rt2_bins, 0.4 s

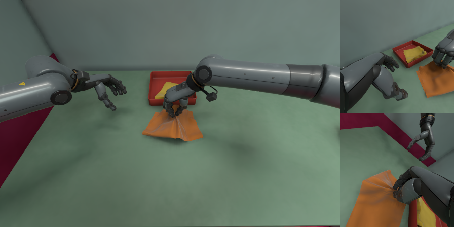R 532 -20 80, -2 1 -100, 6 100 1, 0, tips 17 41 122, 24 56 124, 6 57 124, -13 52 121. L 551 193 138, -7 -44 -89, -99 16 0, 70, tips 17 -3 123, 27 -89 125, 6 -90 125, -16 -90 121. Base. Head 0 49. Camera 128 0 537, 66 0 -75, 0 -100 0

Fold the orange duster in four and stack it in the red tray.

0 127 128 141 126 128 128 255 128 128 128 128 127 128 128 128 128 128 128 128 128 128 128 128 128 128 70 128 128 128 128 128 128 128 128 128 128 128 128 128 128 128 128 128
